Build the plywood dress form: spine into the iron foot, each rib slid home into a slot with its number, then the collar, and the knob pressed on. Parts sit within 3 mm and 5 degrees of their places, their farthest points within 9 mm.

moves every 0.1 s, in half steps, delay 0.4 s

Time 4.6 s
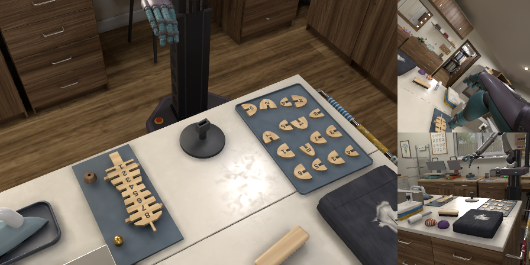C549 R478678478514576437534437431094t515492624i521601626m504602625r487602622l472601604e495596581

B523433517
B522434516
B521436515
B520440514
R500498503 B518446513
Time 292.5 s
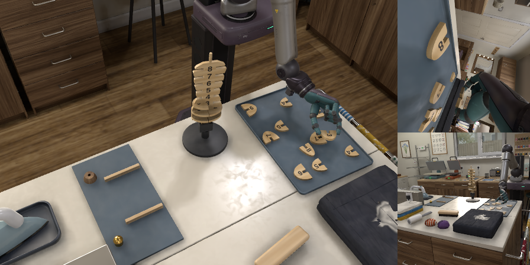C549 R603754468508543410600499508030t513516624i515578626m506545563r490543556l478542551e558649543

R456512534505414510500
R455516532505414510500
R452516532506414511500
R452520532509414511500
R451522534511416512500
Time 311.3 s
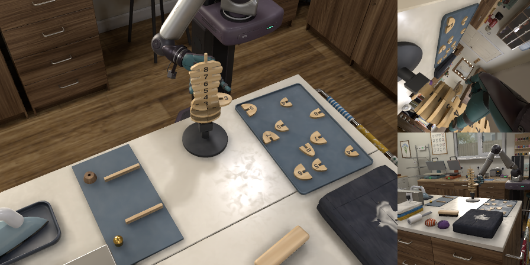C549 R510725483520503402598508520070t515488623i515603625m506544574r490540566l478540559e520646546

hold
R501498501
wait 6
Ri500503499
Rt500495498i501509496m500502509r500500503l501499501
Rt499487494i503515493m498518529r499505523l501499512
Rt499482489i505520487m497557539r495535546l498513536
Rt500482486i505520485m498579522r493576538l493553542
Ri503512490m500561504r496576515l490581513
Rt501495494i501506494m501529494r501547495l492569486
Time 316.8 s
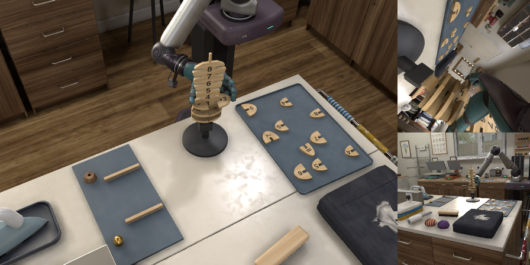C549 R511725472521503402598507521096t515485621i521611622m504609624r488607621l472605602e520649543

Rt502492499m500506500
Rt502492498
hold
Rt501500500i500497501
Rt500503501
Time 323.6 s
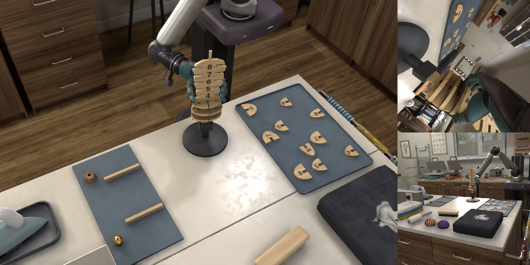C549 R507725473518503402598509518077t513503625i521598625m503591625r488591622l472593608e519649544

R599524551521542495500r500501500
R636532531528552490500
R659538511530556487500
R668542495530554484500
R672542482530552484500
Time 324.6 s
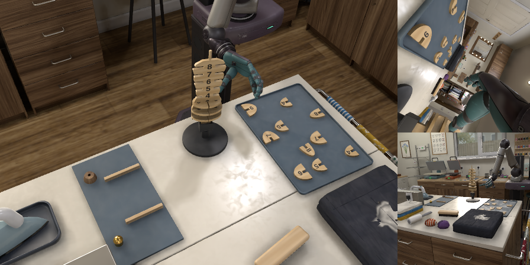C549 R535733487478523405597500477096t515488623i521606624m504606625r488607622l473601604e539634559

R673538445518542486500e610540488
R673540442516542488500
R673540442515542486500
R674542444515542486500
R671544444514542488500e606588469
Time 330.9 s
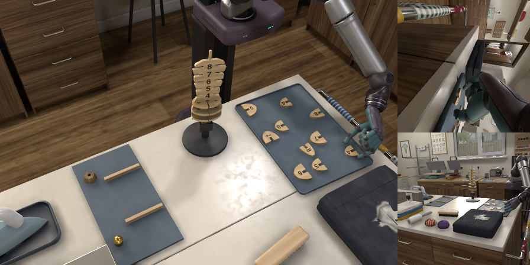C549 R625766459428559463545500411034t515513625i515580626m506544574r490540566l478539560e597675546

Rt502505500i501495500
hold
Ri501495500
Rt502505500i501495500
Rt502505500i501495500
Ri501499500
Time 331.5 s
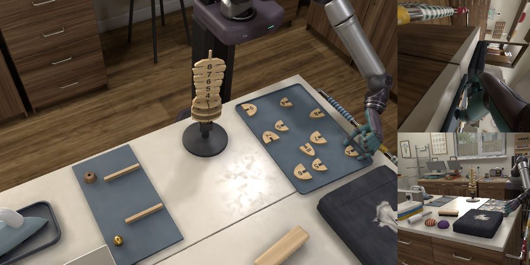C549 R626768459428558462546499411034t513513625i514580625m506544574r490540566l478539560e598677546

Rt502505500
Rt502505500
Rt502505500
Rt502505500
Rt502506500
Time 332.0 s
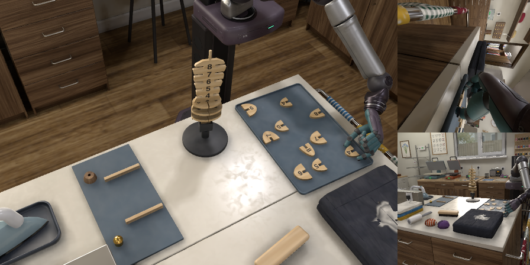C549 R626768459428558462546499411028t512518625i514579625m506544574r490540566l478539560e598677546

hold
Rt503503500
Rt503504499i502495500r500500499l501500499
Rt503509498i502490499m500500497r500500497l501500497
Rt503512497i502487498
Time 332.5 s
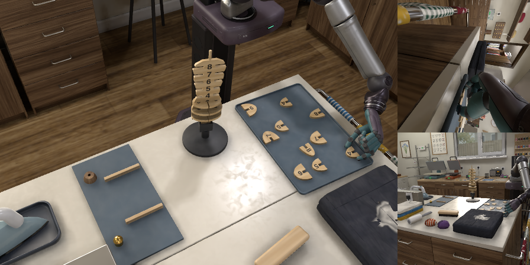C549 R626768459428558462546499411022t512524625i514579625m506544574r490540566l478539560e598677546

R496504502m500500497r500500497l501500497
Rm500500497r500500497l501500497
Rm500500497r500500497
Ri502488499m500500497r500500497l500500498
hold
Rm500500497r500501497l500500498
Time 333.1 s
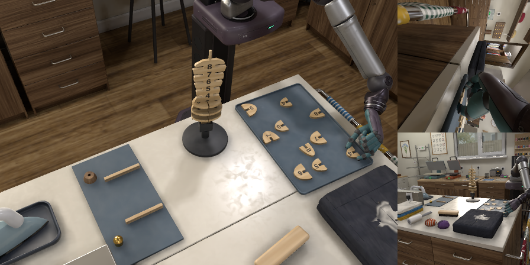C549 R626768459428558462546499411020t513526624i514578625m506544571r490540564l479539557e598677546

hold
R496498502m500500497l500501498
R496490502
R493478505m500501498r500501499l500501499
R490466508501502499500
R478458518500506500500t500507499i501492499r499501499l500501499
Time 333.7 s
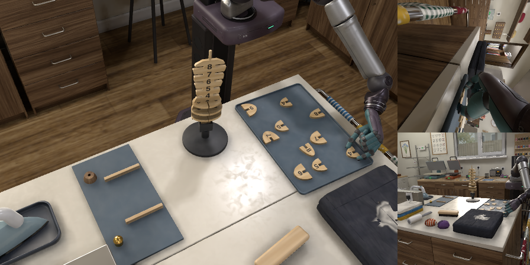C549 R626768459428558462546499411020t513526624i514578625m506544566r490540558l479539553e598677546

R462460536500512500500t500504499i501495499m500500501r499502500l500501500
R439464559501520501500m500500502r500501501l500500501
R419468578501528501500m500500503r500500502l501499502
R403474593501538501500i500495500e483444531
R394484601501546501500t500507499i500494500e486452528
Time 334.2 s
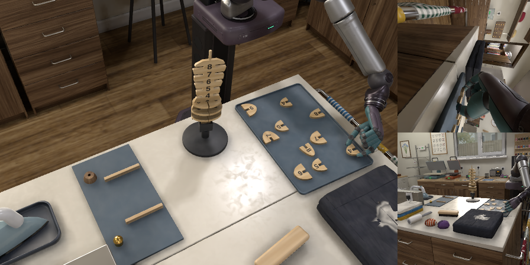C549 R625764460428559463545500411020t514526624i515577625m506545563r490541557l478541551e596673546

R391496604501552501500t501508499i501492500
R391510604501556501500t501509498i501491499m500500498r500501499l500501499
R400520596500550500500t501510498i501490499r500501498
R414526584497540500500t501511497i501489498m500500498l500501498
R433528566497528500500i501488498m500500498
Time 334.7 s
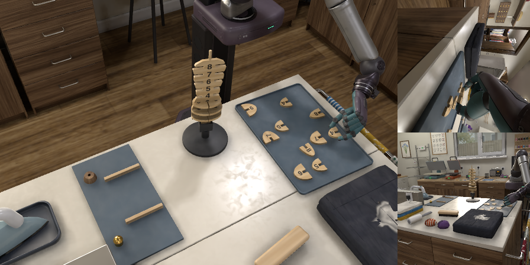C549 R610759474422559477528500404021t514525624i515577625m506545566r490542558l479540553e593662551

R451526545
R470522527499510501500t501508499i501493499r500501499
R482520514t500505500i500496500m500500501r499500500l500500501
R492518506m500500502r500499501
R496516502m500500503r500499502l501499502
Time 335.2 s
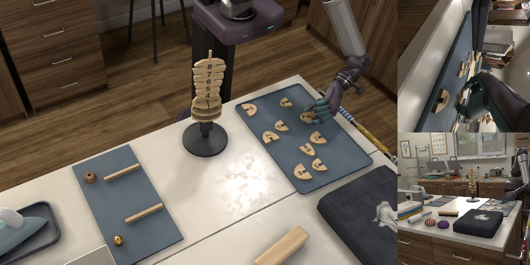C549 R593762492419559500499500400020t514525624i515577625m506545564r490543557l478542551e591659553

R499512501t501505499
R497508500
hold
hold
hold
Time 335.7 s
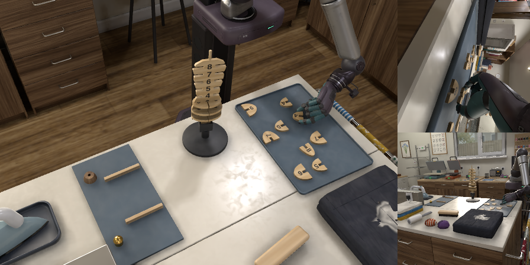C549 R589766496419558504495499400021t514525625i515578626m506545565r490542558l478541552e592660552

hold
Rt500502500i500497500
Rt499500500i500499500
Rt500498500i500502500
R499498501t500496500i500505500
Rt501486500i500510500m500500502r500500502l500500502
Rt501488500i500506500m500499505r500499504
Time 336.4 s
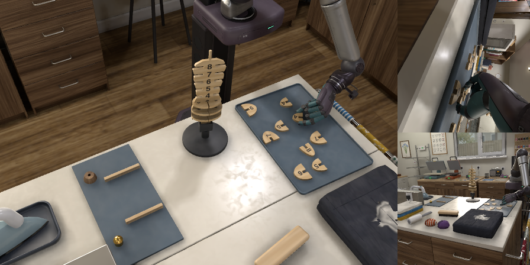C549 R589767496419558504495499400022t514525625i515578626m506545566r490542558l479541553e592661552

Ri500499500m500500505r500499505
Rm500499505r500499504l500500502
Rr500499503
R497498500m500500502r500500502l500500502
Rm500500501r500500502
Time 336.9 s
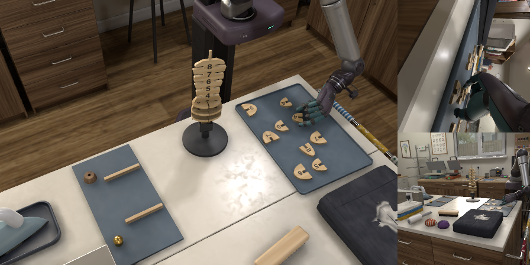C549 R589767496419558504495499400037t514513625i515586626m506544568r490542560l478541555e592661552

R497496500m500500501r500500501l500500502
R497490500
R497480500l500499501
R496470502500498500500t500501500i500499500l501499501
R496458502500492500500t501505499i501494499m500500499r500500499l501499500
R497456503500482497500t501500500i500499500m500500501r500499500l501499501
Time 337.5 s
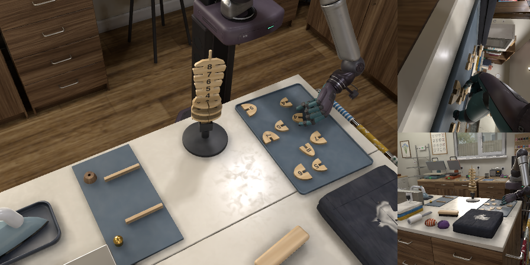C549 R589767496419558504495499400038t515510625i515583626m506543574r490540566l478540558e592661552

R496462504498468496500t500506499i500494499m500500499r500500499l500500499
R495470506498454496500t500499500i500502500m500500501r500500501l500500501e475446542
R493476507498440496500
R492482509498428496500l500500501
R493486510498422496500
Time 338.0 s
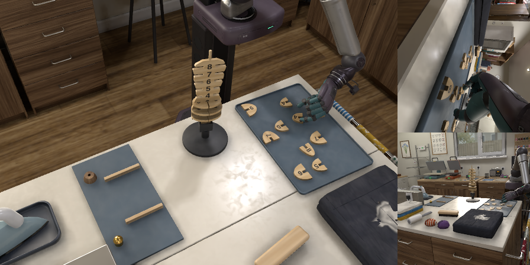C549 R589763496419558502497499400033t515513624i515579625m506543574r490540566l479539559e590657554

R491490510501420496500
R491494510503420497500
R489496512501420499500
R488498511501418499500
R489498512503418500500
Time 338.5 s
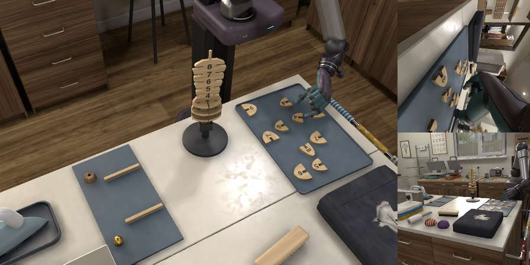C549 R589757495426560470536497407035t515513624i515581625m506543575r490540567l479539560e584646563

R489498509503418500500
R489498509501418501500
R489498506500418500500
R490498505500416500500
R489498503499416499500
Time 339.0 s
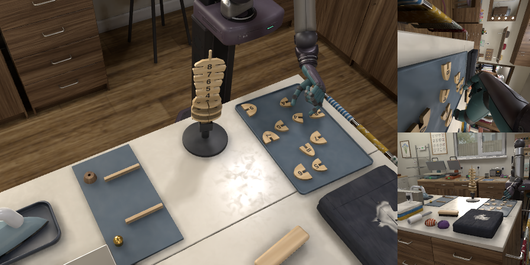C549 R588756495452561437578497438035t515512624i515581625m506543575r490540567l479539560e574639565

R487498502499416499500
R487500499499416499500
R487500499497416500500
R487500496497418500500
R486500495497418500500
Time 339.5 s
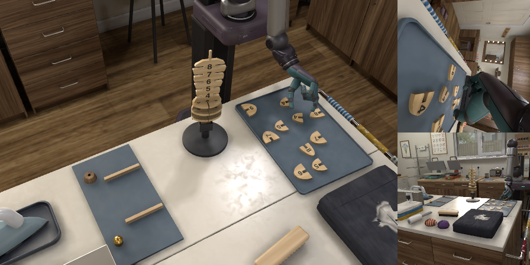C549 R588756496490561421599498486035t515512624i515581625m506543575r490540567l479539560e558637558

R486500495497418500500
R486502495499416501500
R486504495499416501500
R486506495499416501500
R487506494499418501500
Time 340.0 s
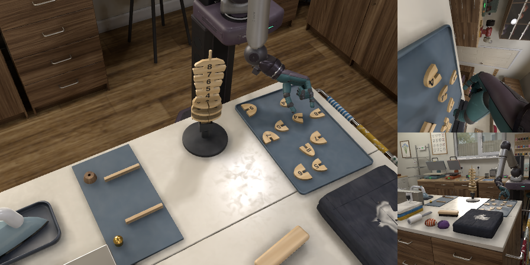C549 R588756496532559426592498539035t515512624i515581625m506543575r490540567l479539560e545640550

R490508493499418501500
R491510492500420500500
R491516492500426500500
R493520493500434500500
R494524495500448500500
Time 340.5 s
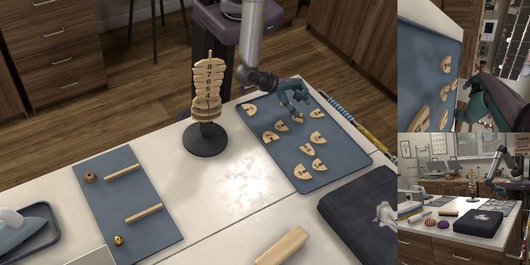C549 R587756495566559453559500581035t515512624i515581625m506543575r490540567l479539560e543648541

R497526497500464500500
R499522499500478500500
hold
hold
hold
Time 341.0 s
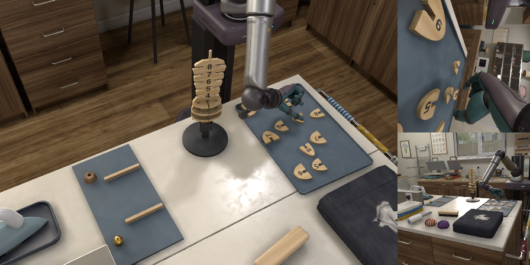C549 R586759495580559485518500598035t515512624i515581625m506543575r490540567l479539560e546660531

hold
hold
hold
R500500503
hold
R502500504
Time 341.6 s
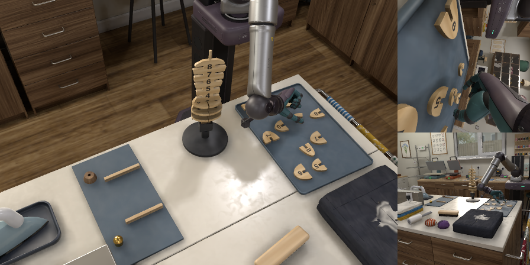C549 R586763495581559496505500600035t515512624i515581625m506543575r490540567l479539560e547665528

hold
R501498501
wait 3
R500504503
R500512503500502500500
R500522503500504500500
R500528503500506500500e492514490
R500528503499506501500
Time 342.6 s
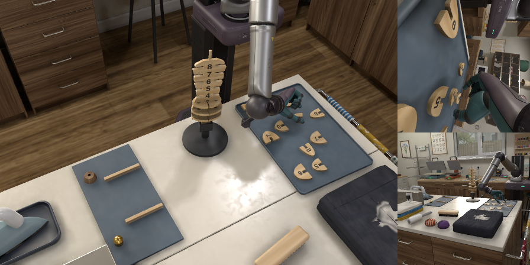C549 R587763495581559496505500600035t515512624i515581625m506543575r490540567l479539560e548665528

R500524503
R502516504
R500508503500502500500
hold
Rt502506500i501495500
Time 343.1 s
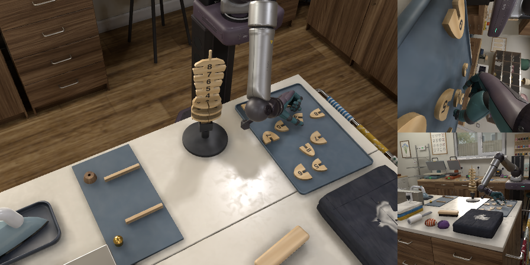C549 R587766495581559494507500600035t515512624i515581625m506543575r490540567l479539560e547666527

Rt502506500
hold
Rt502505500i501495500
R501504501i501495500
Rt502504500i501495500
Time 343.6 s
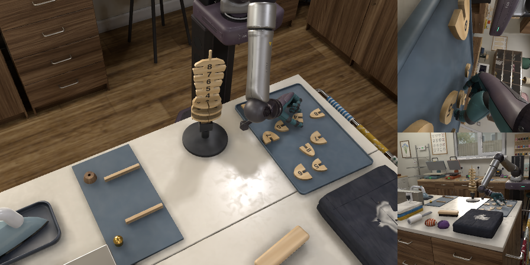C549 R587768495581559493509500600034t513513624i514581625m506543575r490540567l479539560e547667526

Rt502502500i501496500m500500499r500500499
Rt503507499i502492499m500500498r500500498l500500498
Rt503511499i502487499m500500497r500500497l501500497
Rt503511499m500500497r500500497
Rt503510499i502488499m500500497r500500497l501501497
Rt503511498i503487498m500500497r500500497
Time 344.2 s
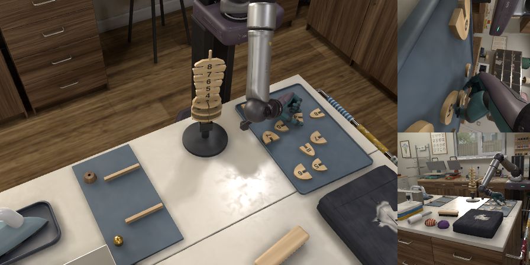C549 R587768495581559493509499600028t513518624i514578625m506543574r490540566l478539560e547667526

Rm500500497r500500497l500500498
Rm500500497r500500497l500500498
hold
Ri502487498m500500497r500501497l500501498
hold
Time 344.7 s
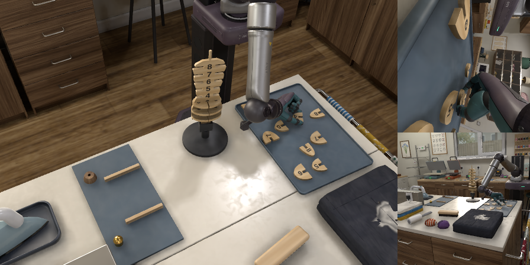C549 R587768495581559493509499600022t513522624i514575625m506543569r490540561l479540555e547667526

R500502503
R500494503m500501498r499501499l500501498
R500484503
R499466507
R496446513500498497500t501509498i502489498m500501499r500501499
R489428536501496496500t500506499i501493499m500501500r500502499
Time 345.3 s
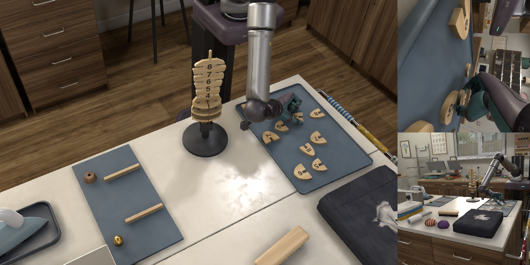C549 R587768495581559493509499600022t513523624i514575625m506543565r490541557l479541552e547667526

R483418560504496493500t500505499i501494499m500500502r500501501l501499501
R472412591504498493500m500499503r500500502l501499502
R463408610504502493500r500499502l500499502
R456410621504506496500i500495499l500500502
R453414622503512497500t500507499i500494499
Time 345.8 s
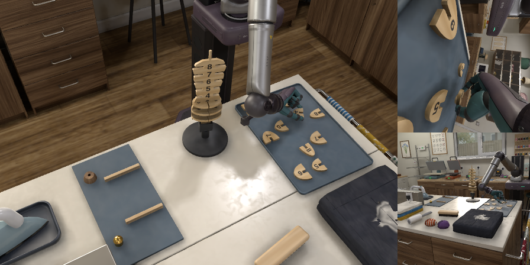C549 R587762497581558493509500600023t515521624i515574625m506545563r490542556l478542551e547662529

R454426612501514499500t500508499i501492499
R460440596500514500500t500509499i501491499m500500499r500501499l500500499
R468456571500512503500t500510498i501490498m500501498r500501498l500501498
R477470549t501512498i501489498
R487482529t501508499i501492499
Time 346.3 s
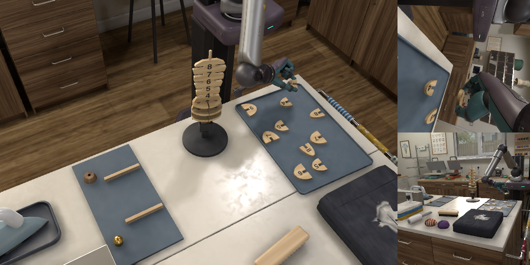C549 R580745516583555493511497599023t514521624i515574625m506544566r490542558l478541553e543644544

Rt501505499i501495499
Rm500499502r500499501l501499501
Rt500506499r500499502l501499502
Ri500495500
hold
